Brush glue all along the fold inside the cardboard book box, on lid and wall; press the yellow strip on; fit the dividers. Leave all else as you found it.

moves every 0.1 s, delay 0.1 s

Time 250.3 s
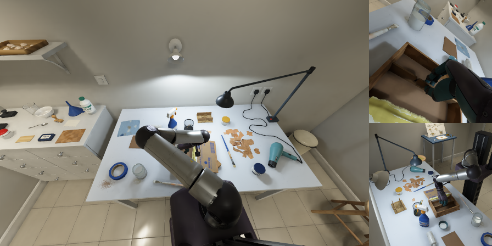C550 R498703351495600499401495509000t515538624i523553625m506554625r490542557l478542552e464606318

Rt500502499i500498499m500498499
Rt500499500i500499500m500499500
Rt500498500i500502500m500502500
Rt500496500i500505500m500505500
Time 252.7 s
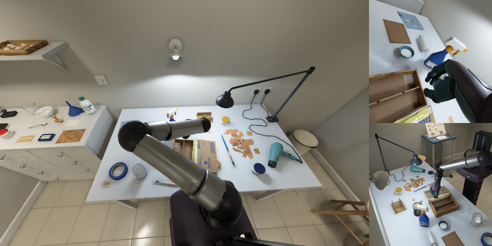C550 R502672369497600501437498578014t515533625i524561625m506561625r490540566l478539559e462582303

R508477528500523499500e498494488
R509478533500523499500e499497494
R510480541500523499500e501501503
R512482550500522499500e504506514
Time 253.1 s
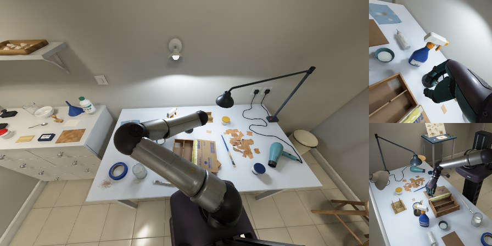C550 R505664381499600500464499593014t515533625i524561625m506561625r490540566l478539559e462579299

R514487558500519499500e508512526
R516492563500514499500e512517536
R516496565500510500500e517520542
R517499565501509500500e520523544
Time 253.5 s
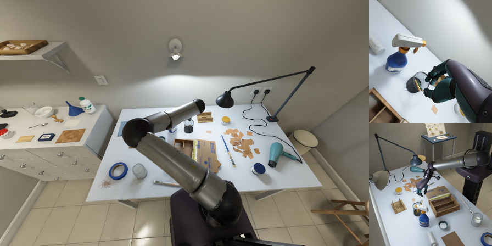C550 R509661399500600500481500598014t515533625i524561625m506561625r490540566l478539559e464582306

R519504564501508500500
R522509561501507500500
R527519555500506500500
R533529547500505500500
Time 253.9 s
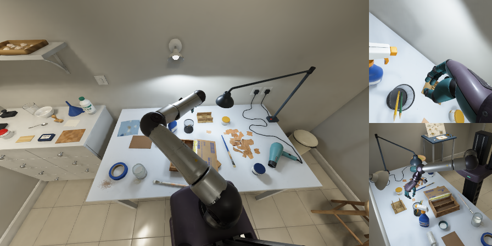C550 R516662421500600500490500600014t515533625i524561625m506561625r490540566l478539559e472590322

R537540535
R540547524e531535532
R541551514
R540552509
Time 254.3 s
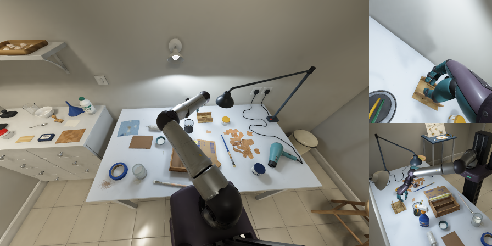C550 R530678434500600499494501600014t515533625i524561625m506561625r490540566l478539559e486604337

R537549506
R532543504
R524532501
R514518500
